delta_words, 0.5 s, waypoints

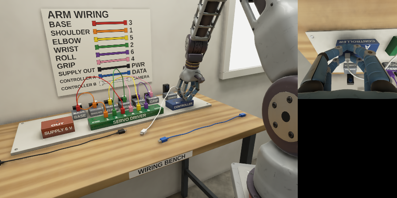R 168 313 901, -9 97 21, -90 1 -43, 0, tips 18 -6 145, 18 4 145, -18 13 146, -18 -13 146. Camera 376, -1 34 94, 100 4 0

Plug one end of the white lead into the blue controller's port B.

R right 0 tipaway 0 open 20t500488502i500514502m500507501r500493501
